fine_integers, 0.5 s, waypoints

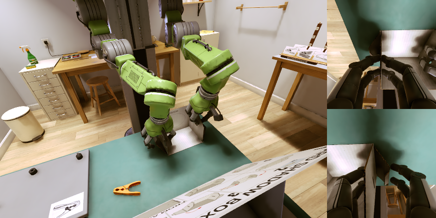R 566 -88 41, -32 0 -95, 1 -100 0, 41, tips 18 -29 147, 18 28 147, -18 29 147, -18 -29 147. L 573 78 91, -37 2 -93, -3 -100 -1, 0, tips 18 4 146, 18 -8 146, -18 -7 146, -18 5 145. Base. Camera 975 -194 467, -78 27 -56, 37 93 -7
56603,-8804,4056,30955,133,-5157,4095,1846,-2851,14670,1842,2843,14663,-1842,2887,14675,-1842,-2890,14667,57321,7826,9142,-30727,500,5947,0,1841,396,14590,1842,-760,14625,-1842,-660,14572,-1842,502,14532,0,0,0

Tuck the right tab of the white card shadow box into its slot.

56689,-8230,3668,30967,133,-5094,2311,1846,-1906,14677,1842,1901,14661,-1842,1943,14672,-1842,-1978,14672,57378,7788,9042,-30742,482,5858,0,1841,-1701,13250,1842,2375,12662,-1842,2336,12676,-1842,-1999,13037,-2,3,2
